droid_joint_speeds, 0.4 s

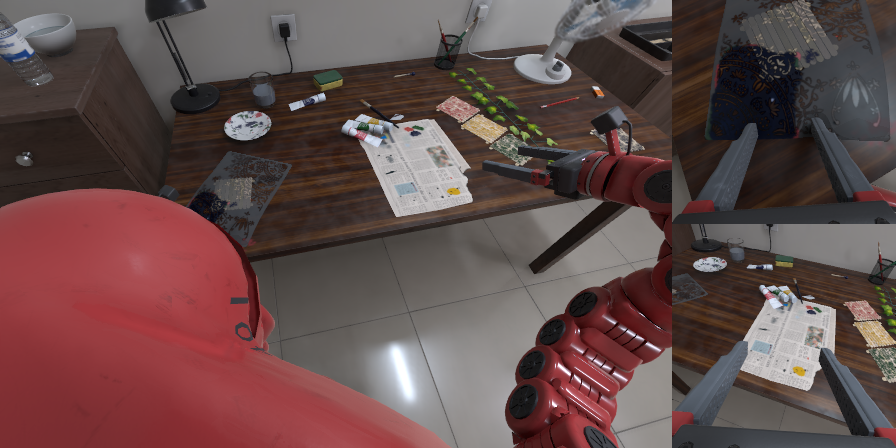R joints 18 18 -9 26 50 -39 155, 667 -7 230, 43 75 -50, 87 -50 0, 80. L joints 91 8 29 36 -83 31 -6, 299 525 16, 55 21 -81, 36 -93 0, 60. Torso joints 507. Camera 143 40 613, 48 31 -82, 54 -84 0

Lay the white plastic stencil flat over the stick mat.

[0.00, 0.00, 0.00, 0.00, 0.00, 0.00, 0.00, 0.00, 0.03, 0.05, -0.05, 0.00, 0.08, 0.05, 0.10, 0.25, 0.000]
